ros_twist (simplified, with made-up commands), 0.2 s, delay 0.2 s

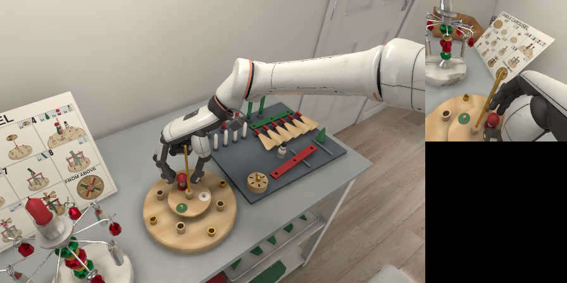R 604 234 104, -18 19 -97, 64 77 4, 38, tips 21 37 176, 34 96 177, 8 96 178, -14 58 90, -31 56 80. Base. Camera 188 417 644, 61 -40 -68, -55 -84 1

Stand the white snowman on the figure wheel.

twist: {linear: {x: 0.002, y: -0.002, z: 0.039}, angular: {x: 0.00, y: 0.00, z: 0.00}}
gripper: {position: 0.039}
thumb: {thumb_x: 0.000, thumb_y: 0.000, thumb_z: 0.000}
index: {index_x: 0.000, index_y: 0.000, index_z: 0.000}
middle: {middle_x: 0.000, middle_y: 0.000, middle_z: 0.000}
ring: {ring_x: 0.000, ring_y: -0.005, ring_z: 0.006}
little: {little_x: -0.002, little_y: -0.001, little_z: 0.007}
cmd_vel: {linear: {x: 0.000, y: 0.000}, angular: {z: 0.00}}
